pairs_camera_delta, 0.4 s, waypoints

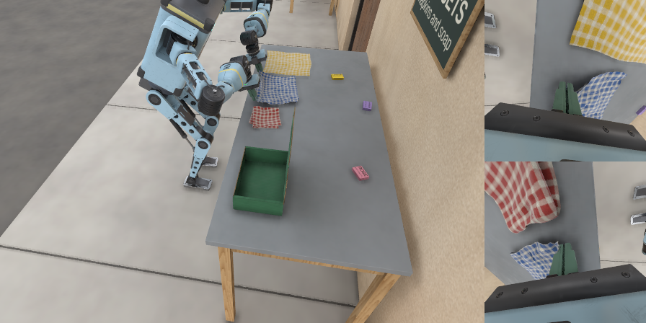R 65 -325 1635, 38 62 68, -91 11 40, 2. L 107 -496 1801, 35 73 59, 92 -16 -35, 2. Base. Camera 973, 0 -70 -71

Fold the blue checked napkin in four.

R: position x=-11 y=-12 z=-10 rotation rx=+2.3 ry=-9.5 rz=+7.3 grip=-2 | L: position x=-10 y=-13 z=-9 rotation rx=+1.8 ry=-8.2 rz=+8.7 grip=+4 | base forward=+0 left=+0 turn_left=+0.0
